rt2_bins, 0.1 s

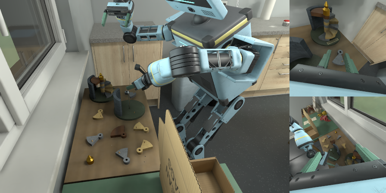R 488 -208 408, 46 67 -58, 82 -57 0, 110. L 447 -112 84, 42 -70 -58, -86 -51 0, 42. Base. Camera 752 765 639, -34 -76 -56, -91 41 0

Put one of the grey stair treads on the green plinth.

0 128 128 128 128 128 128 0 128 121 123 128 128 126 147 128 128 128
